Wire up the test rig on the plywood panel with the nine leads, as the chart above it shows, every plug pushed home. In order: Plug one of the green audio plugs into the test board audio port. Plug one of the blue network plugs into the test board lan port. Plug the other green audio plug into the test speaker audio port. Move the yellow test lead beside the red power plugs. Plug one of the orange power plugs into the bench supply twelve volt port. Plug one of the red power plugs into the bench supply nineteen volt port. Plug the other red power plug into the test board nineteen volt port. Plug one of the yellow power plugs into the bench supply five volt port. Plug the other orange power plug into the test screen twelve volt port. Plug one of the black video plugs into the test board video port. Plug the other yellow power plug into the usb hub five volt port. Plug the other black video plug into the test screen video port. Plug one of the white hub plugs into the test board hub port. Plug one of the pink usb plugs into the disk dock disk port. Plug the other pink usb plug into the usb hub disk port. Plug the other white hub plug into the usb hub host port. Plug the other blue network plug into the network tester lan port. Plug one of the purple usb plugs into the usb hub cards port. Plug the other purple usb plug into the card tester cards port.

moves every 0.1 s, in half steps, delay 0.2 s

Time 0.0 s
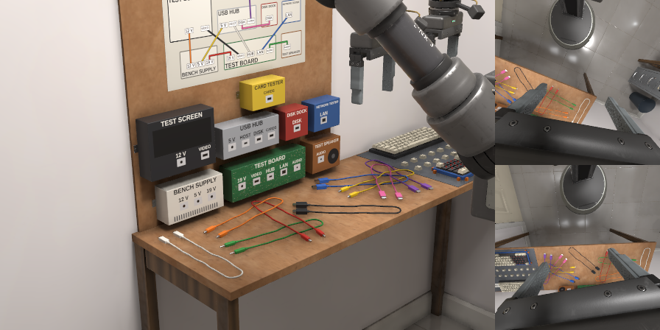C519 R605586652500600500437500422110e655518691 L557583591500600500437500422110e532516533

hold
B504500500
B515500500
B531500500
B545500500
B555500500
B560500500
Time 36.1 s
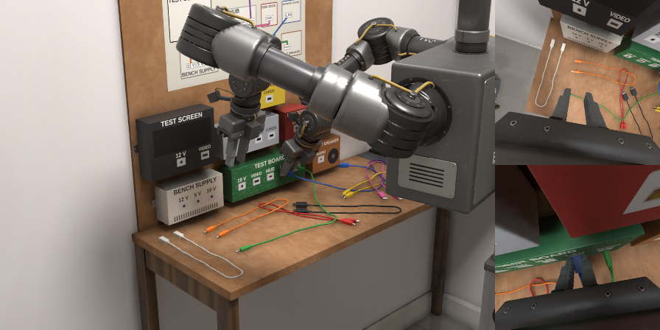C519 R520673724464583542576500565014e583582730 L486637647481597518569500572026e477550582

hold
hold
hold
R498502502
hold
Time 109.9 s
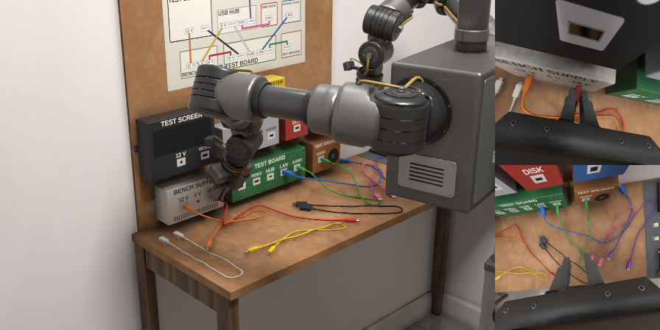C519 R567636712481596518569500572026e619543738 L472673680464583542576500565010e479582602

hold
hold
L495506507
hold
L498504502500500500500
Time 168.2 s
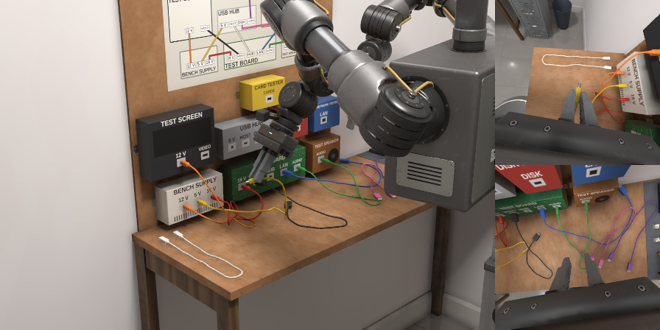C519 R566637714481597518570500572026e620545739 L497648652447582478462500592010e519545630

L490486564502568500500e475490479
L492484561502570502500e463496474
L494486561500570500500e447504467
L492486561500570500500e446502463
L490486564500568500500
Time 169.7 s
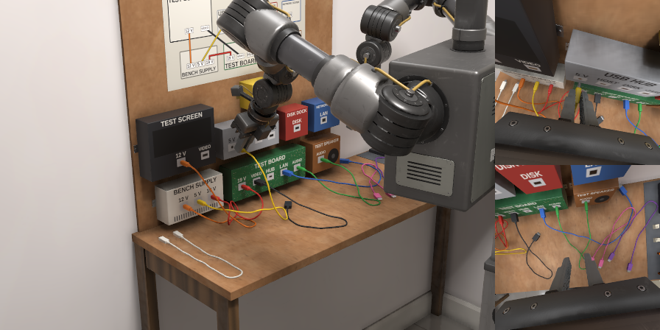C519 R566637715481597518570501572026e620545739 L489643690462581544576500565010e496548614

hold
L497502503
L495502507
L492502508
L492500510
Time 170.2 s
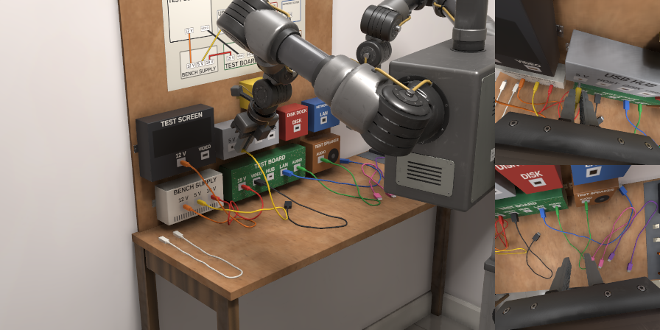C519 R566637714481597518570500572026e620545739 L488643690462581544576500565010e496548614

L490498509
L492498510
L490498510
L489500513
L487500515
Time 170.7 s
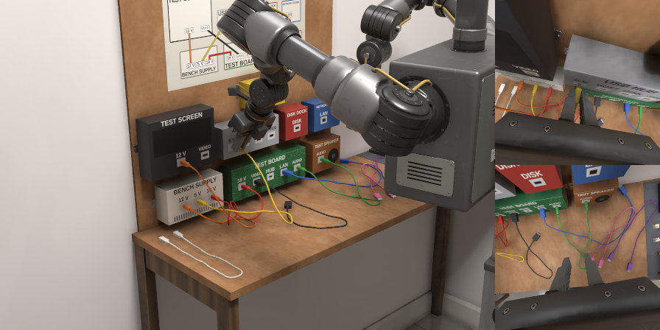C519 R567637714481597518570500572026e620545739 L487643692463582543576500565010e496549615

L486500518
L482500521
R497504503500500500500 L480500521
R498502502 L482500521e494514499
L479500523e490520500
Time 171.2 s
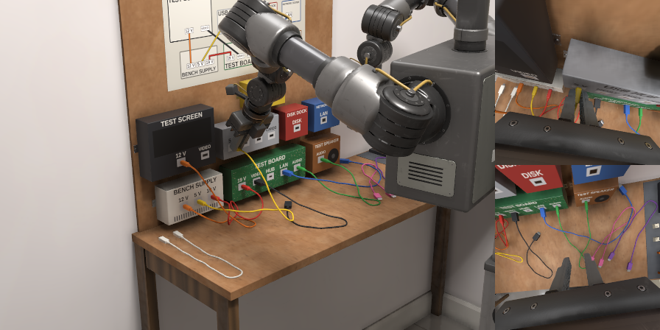C519 R567637714481597518570500572026e620545739 L486643693463582543576500565010e497550615

L476500528e487522497
L495506505500500500500e500498498
L495502507502500502500
hold
hold
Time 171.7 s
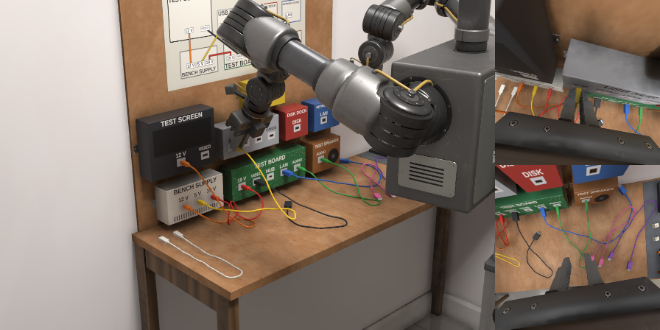C519 R567637714481597518570500572026e620544739 L486643693463583542576500565010e496551615

hold
hold
hold
L498502502500500500500
hold
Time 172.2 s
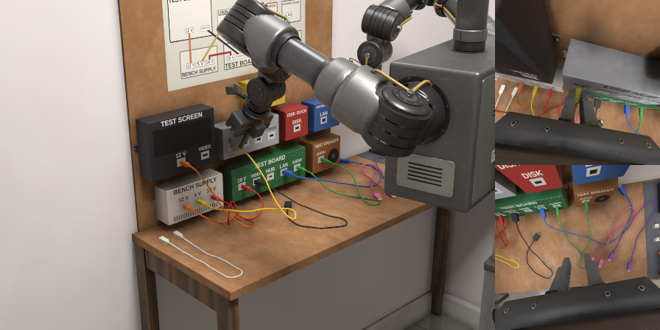C519 R567637714481597518570500572026e620545739 L486643693463583542576501565010e496551615

hold
hold
L500500500
hold
hold
hold
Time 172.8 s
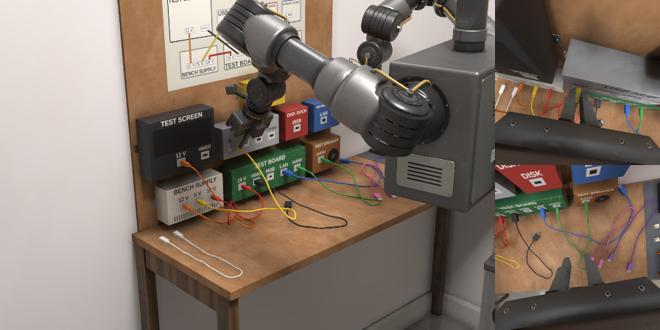C519 R566637714481597518570500572026e620545739 L486643693463583542576501565010e496551615

L500500500500500500510
hold
hold
hold
L502496500
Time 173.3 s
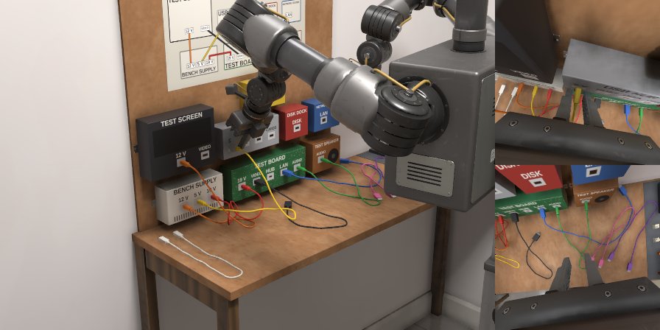C519 R566637714481597518570500572026e620545739 L486643693463583542576501565020e496551615

L503480495505500503500
L512466491505504503500
L537458483504518501500
L565464479500534500500
L582494483500548500500
L587530492500556498510
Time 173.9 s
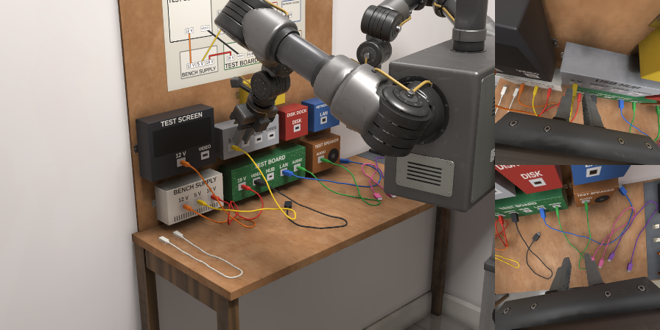C519 R566637714481597518570500572026e620545739 L492636690467581548582500557020e495545610

L578574499500556498500e473548500
L566604503498550498500
L561620505498546500500
L559620505500544500500e468618512
L552608502502540500500e473614506
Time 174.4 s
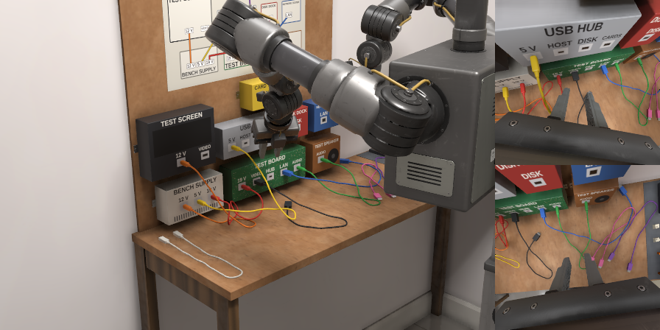C519 R566637714481597518570500572026e620544739 L510654690490582556599500517030e489557610

L543596500500534498500e483600506
L527570500500522500500e488580501
L516550500e489568496
L504524499
hold
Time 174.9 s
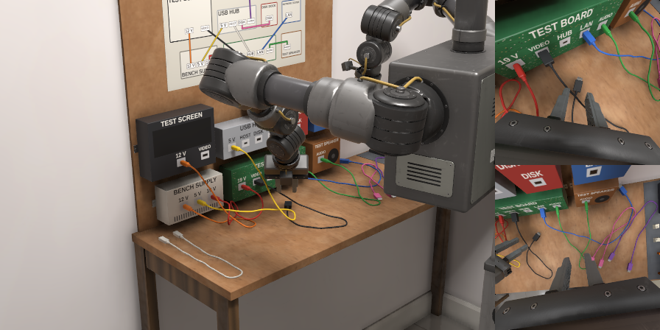C519 R566637714481597518570500572026e620544739 L520674690504582557600500493030e485579611

L500500500
hold
L500500500500502500500
hold
hold
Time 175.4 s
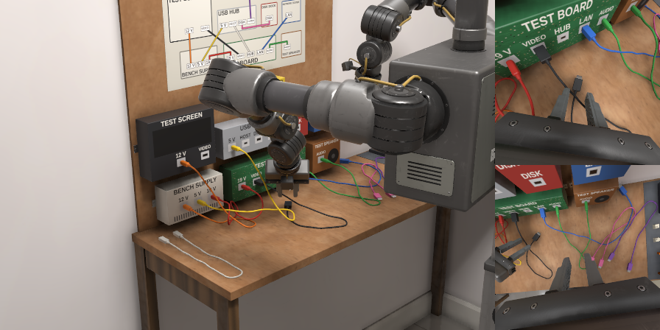C519 R567637714481597518570500572026e620544739 L520676690504582557600500492030e485581611

hold
L502508510500502500500
L503520520500504500500
L505534532500506498500
L504542536500508500500
L503538530
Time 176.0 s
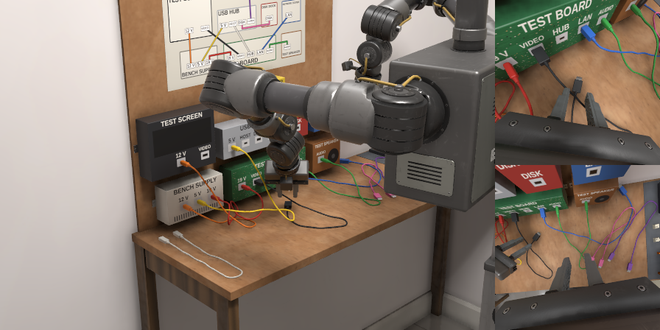C519 R567637714481597518570500572026e620544739 L520678693505582557600500490030e486585613

L503528522
L500516510
L503508503
L502508502500500498490
hold
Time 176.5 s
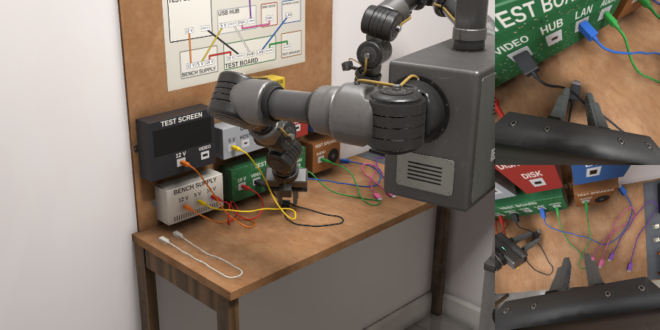C519 R567637714481597518570500572026e620544739 L520684698506582557599501488030e489590616

hold
L506508501498502498497
hold
hold
hold
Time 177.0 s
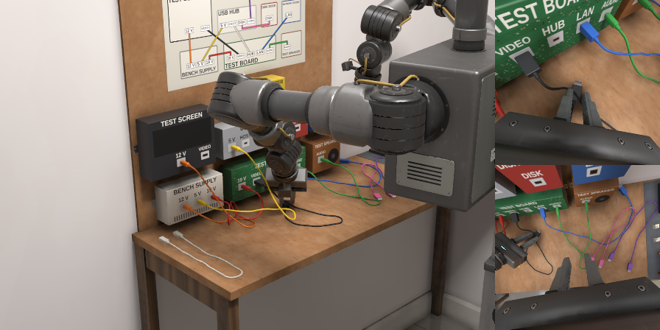C519 R566637714481597518570500572026e620544739 L520684698507582557599501488018e489589616

hold
L500500500500500500500
hold
hold
hold
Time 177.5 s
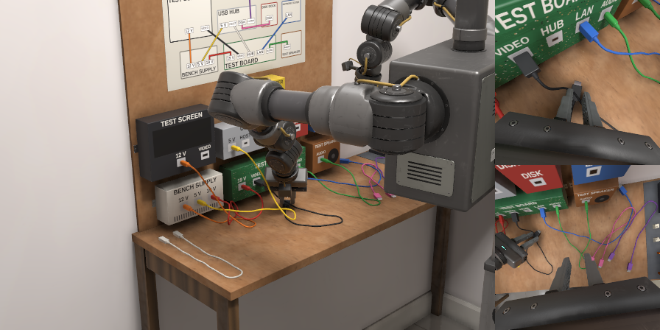C519 R567637714481597518570500572026e620544739 L520684698506582557599501488018e489589616

hold
L500506500
L502510500
L502518500
L502528500
L502530500
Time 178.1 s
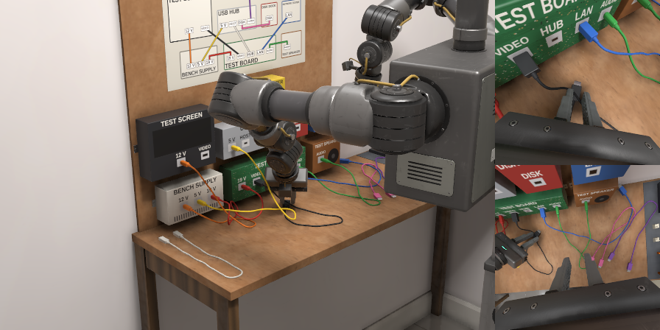C519 R567637714481597518570500572026e620544739 L520684699506581558599501488018e489590616

L502532500
hold
hold
L500516500495500497512
L500502498
L498492490
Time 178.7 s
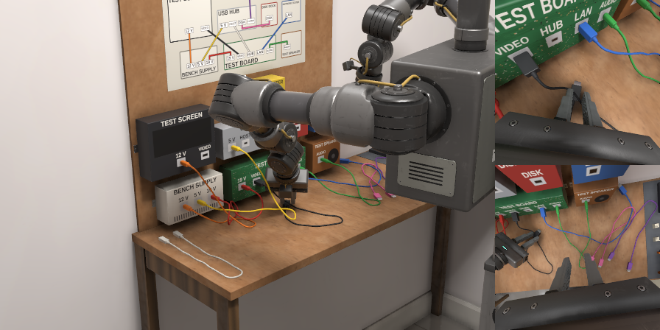C519 R567637714481596518570500572026e620545739 L520684699505580559599502488018e489590616

L492482481
L493470471
L496464464
L497468468
L499476478
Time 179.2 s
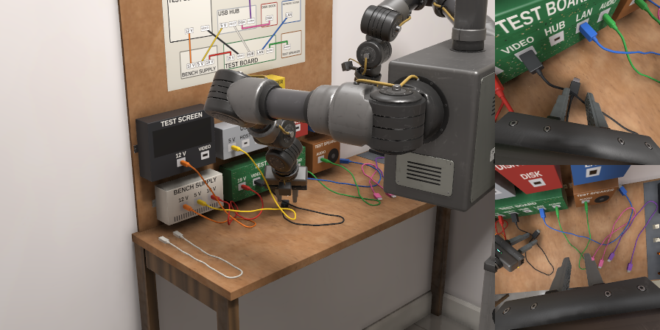C519 R566637714481597518570500572026e620544739 L519680695506582557599501488030e485586612

L500488490
hold
hold
hold
hold
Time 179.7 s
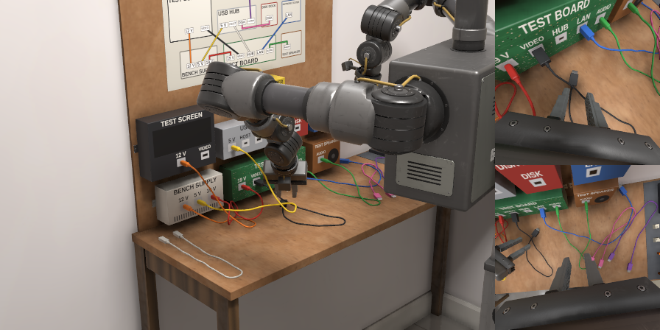C519 R566637714481597518570500572026e620544739 L519676691506582557599501488030e484583610

hold
hold
hold
L497508513
L492516528500498500500
L489530543498496500500
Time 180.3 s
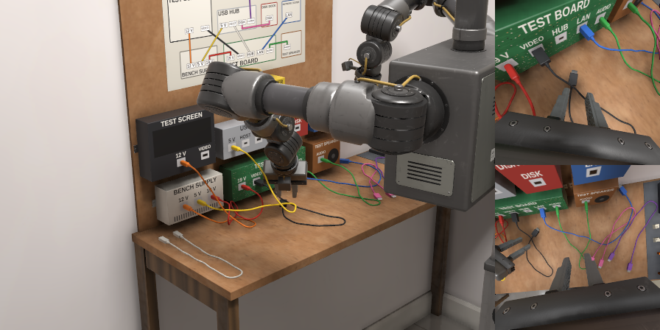C519 R566637714481597518570500572026e620544739 L519676691506582557599501488030e484583610

L489538550498496498500
L495538542
L498530529
L501518514
hold
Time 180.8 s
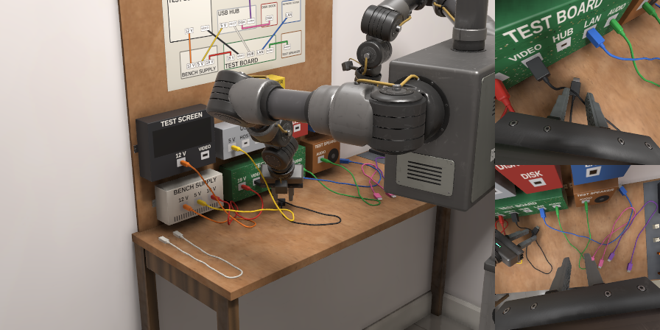C519 R566637714481597518570500572026e620544739 L517684701506582557600500490030e489590616

L502504500500500500500
L502504500500500500490e503498503
Le503498503
hold
L500502500500500500497
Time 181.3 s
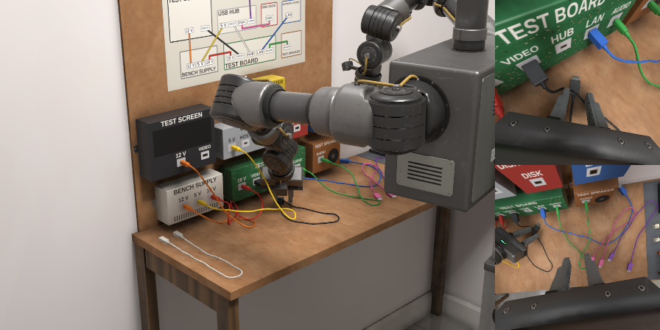C519 R566637714481597518570500572026e620544739 L517685702505582557600501490023e490591617

hold
hold
L500504500
L500512500
L500518498
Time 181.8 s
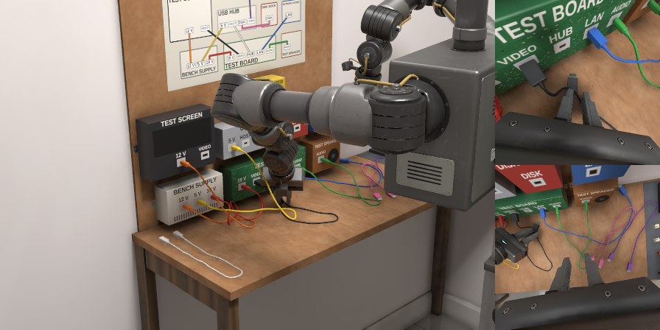C519 R566637714481597518570500572026e620544739 L517685702505582557600501490017e490591617

L500520498
hold
L500522500
hold
hold
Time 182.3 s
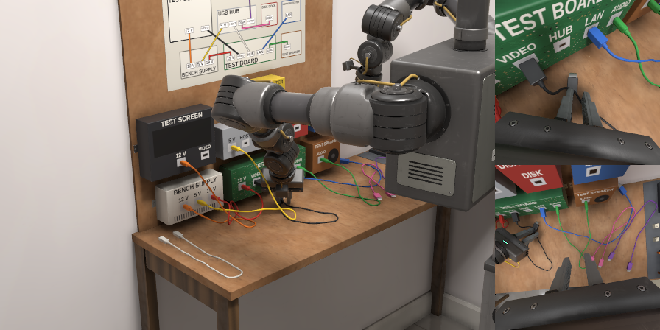C519 R567637714481596518570500572026e620544739 L517685702504581559600501491017e490592617

L500522500495500497491
hold
hold
L508522498
hold
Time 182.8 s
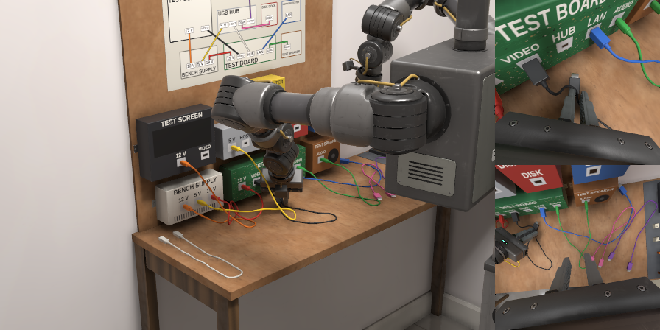C519 R567637714481597518570500572026e620544739 L516685702503581559600502491008e490592617

hold
hold
L508520498495504495505
hold
L508520500495502497500
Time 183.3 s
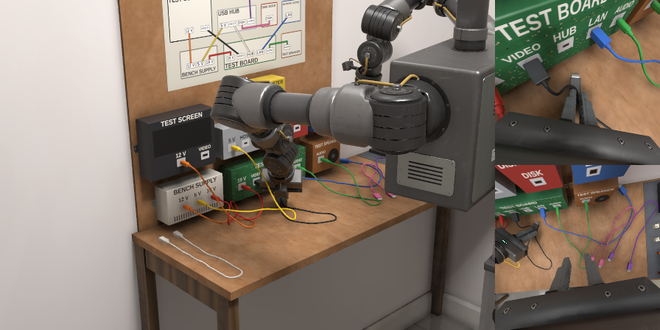C519 R567637714481597518570500572026e620544739 L516685702503581559600502492008e490592617

L502522500495500497497
hold
L504520499495502497496
hold
hold
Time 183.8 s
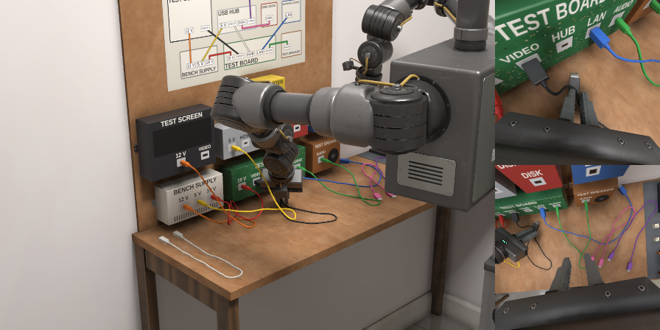C519 R567637714481596518570500572026e620544739 L516685702504581559600502491009e490592617

hold
L506520501495502497495
hold
L510520500
hold
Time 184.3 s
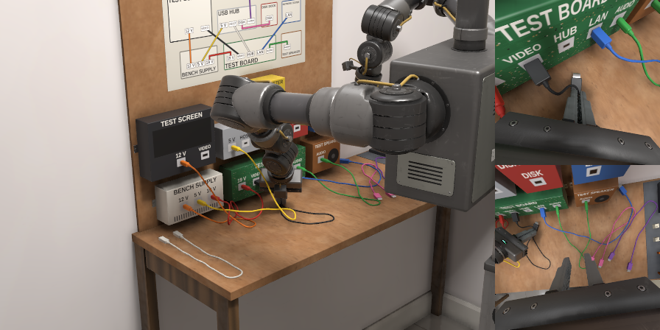C519 R566637714481597518570500572026e620544739 L516685702503581559600502491003e490592617

hold
L510520500495502495490
hold
hold
L510512500
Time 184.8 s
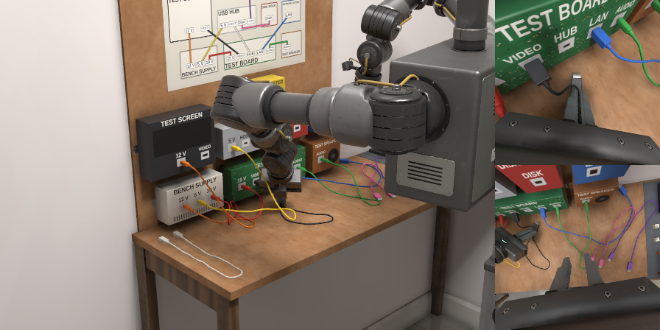C519 R566637714481597518570500572026e620544739 L516685702504581558600502491002e490592617

L510492500
L513460493496500493500
L510418479498496490500
L502388463500490482500e463418455
L485376454499484467500
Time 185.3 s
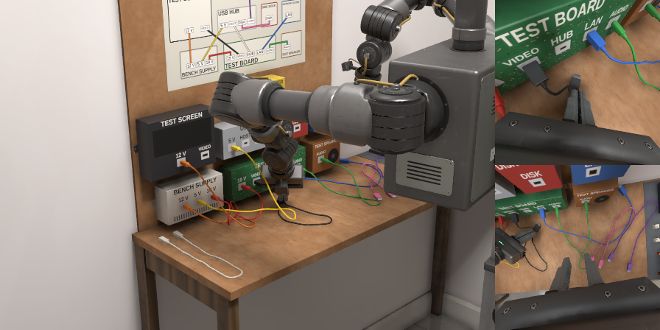C519 R567637715481597518570501572026e620544739 L518679700507582557600498492002e488586615

L469372454500478457500
L458372460501476452500
L453370466503476450500
L457364467507478449500e456464389
L460360458514476445500e455482377
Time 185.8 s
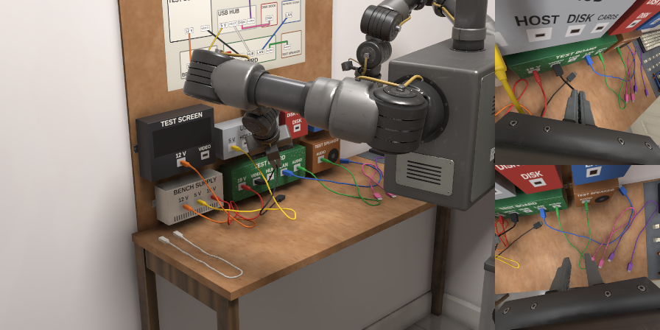C519 R566637715481597517570500572026e620544739 L509652691522578558594466510002e476573595

L457380440521472442500e455514367
L516494472501500504500 B500500500
L508534482497498503500
L504536507
R493512516
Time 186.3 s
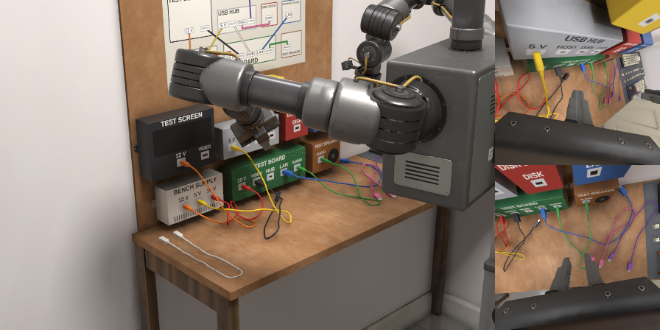C519 R568635712480596519570500572026e620544739 L508644686527574562588455517000e473572588

hold
L502504500500498502500
R504492491 L513510501500490510500
L521530518498480519500
L524556540494468528500
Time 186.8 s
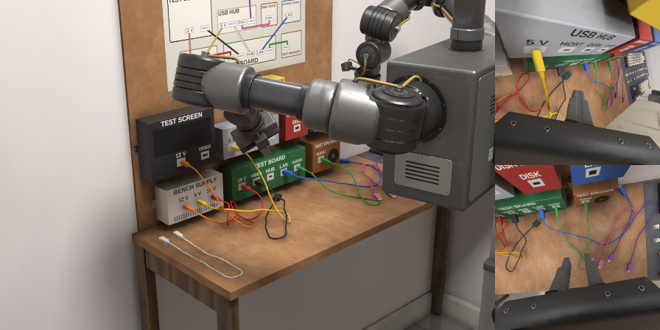C519 R567637714481597518570500572026e620544739 L507646689524575562588456519000e473572590

L529574553492460535500
R498502502 L533582556489454542500
L535580555487452542500e635524666
L531578556487454540500
L522570552487462534500
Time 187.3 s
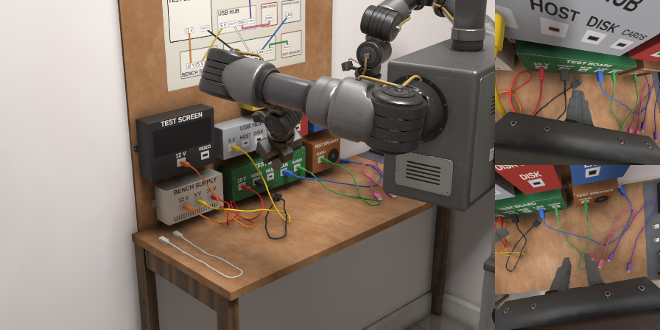C519 R567637714481597518570500572026e620544739 L515665702478581555584487553000e491576619

L510558535492476520500e585566567
L500542516496488509500e536558524
L494522501498496502500
hold
hold
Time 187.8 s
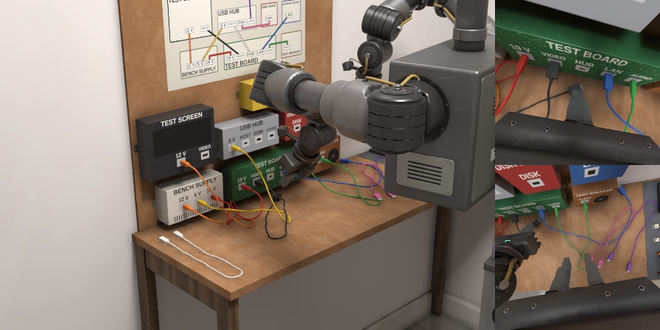C519 R566637714481597518570500572026e620544739 L517676708461579546576500565000e511589635

hold
L500500502
hold
L496504501
L493512506
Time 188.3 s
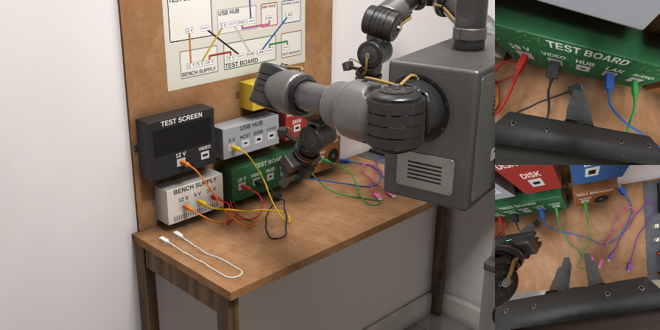C519 R567637714481597518570500572026e620544739 L517676708460579546576500565000e511589635

L489522515
L483532522500500502500e506538501
L479536523e501550496
L481532517e501540496
L495520507502500500500e504520499
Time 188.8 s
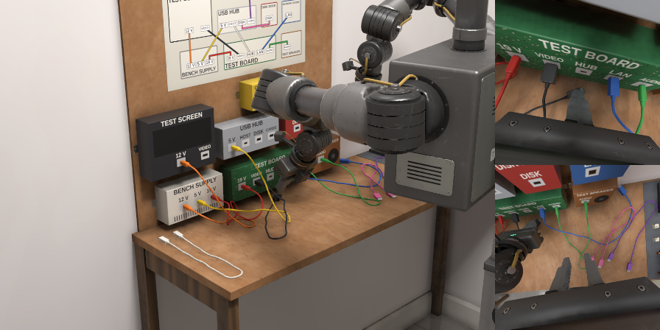C519 R567637714481597518570500572026e620545739 L513683712460579546576501565000e512595635

L519510492
L540506478
L556506469
L562506467
L568508464e513518505
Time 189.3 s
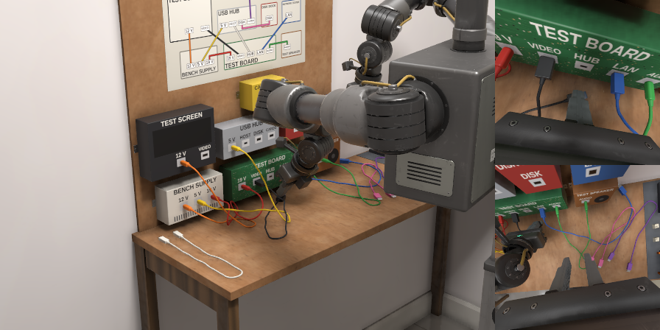C519 R567637714481597518570500572026e620544739 L519684709459578547576500565000e512598635

L566508466e515532503
L562500467
L559498470
L552498476
L541494480500502500500e522490514
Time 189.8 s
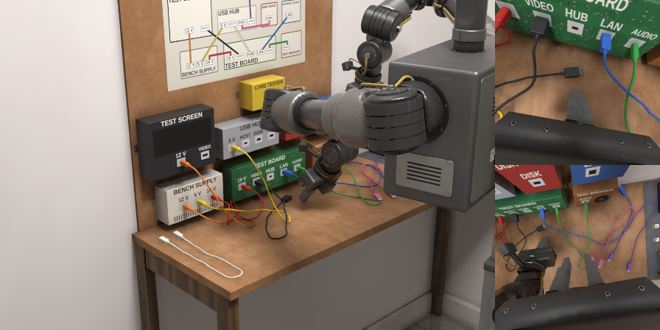C519 R567637714481597518570500572026e620544739 L534684701460579547576500565000e516603636

L520478487498508500500
L504466491498520500530
L497470488498538498500
L496480484497554497500
L496486481497566497500
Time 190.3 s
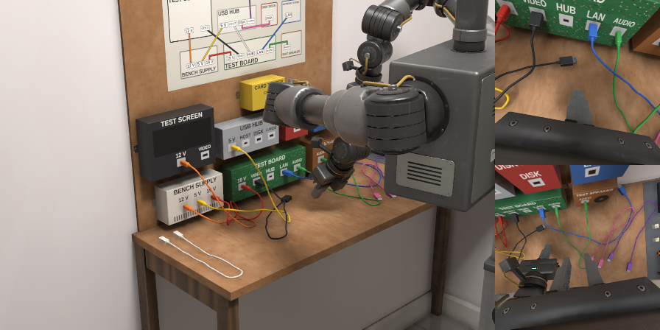C519 R567637715481597518570501572026e620545739 L539680699466579551584501554012e513598636

L496488481498570498500
L497490478498572498500
L497490480496570499500
L497492480496566499500
L498492484498558498500
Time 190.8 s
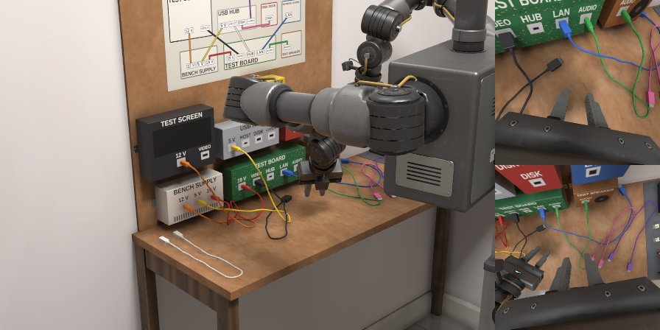C519 R567637714481597518570500572026e620545739 L538677693502582558600501495030e492592620

L499494488500544498500
L498496492500528500500e486486485
L499498496500514500500e494492493
hold
hold
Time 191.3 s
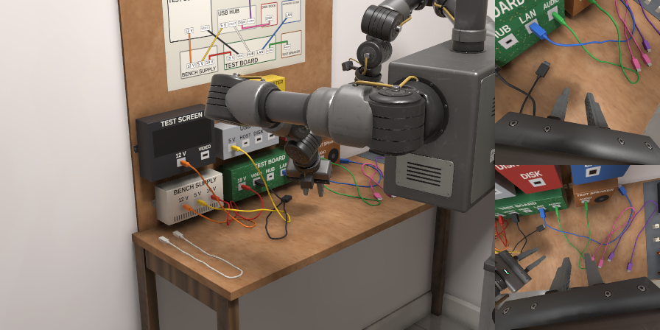C519 R567637714481597518570500572026e620545739 L537676691518582554595500468030e486589613

hold
L487492507500494500510
L471480517500486500500
L449466530500476500500
L433464538500470500500
L427486541500468500500
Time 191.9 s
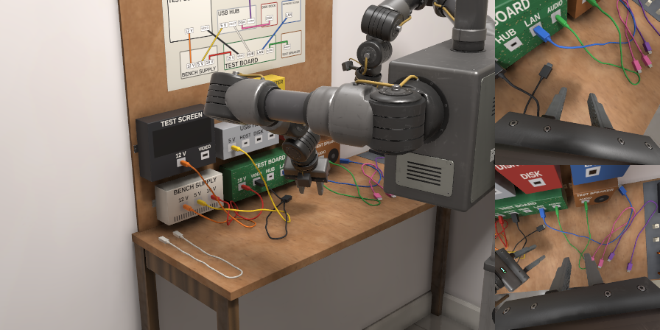C519 R567637714481597518570500572026e620544739 L534673693515582555596500474040e486586613

L433512538500470500500
L457532526500480500500
L480534513e508522508
L495524503e506508507
L500508500500498502500e503504503
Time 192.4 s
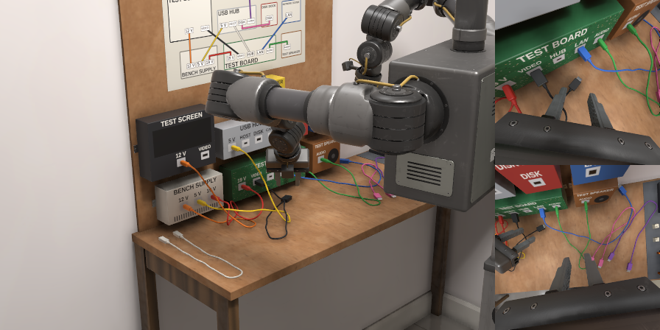C519 R567637714481597518570500572026e620544739 L519674701503582557600500495040e487589615

hold
hold
hold
L500510508500502500500
L500522518500506500500
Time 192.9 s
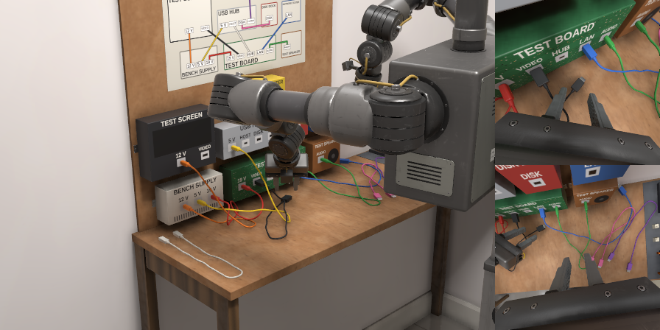C519 R567637714481597518570500572026e620544739 L519676701502582557600500497040e488589615

L502534528500506500500
L504540534500506500500
L503538530
L501528520
L500514510
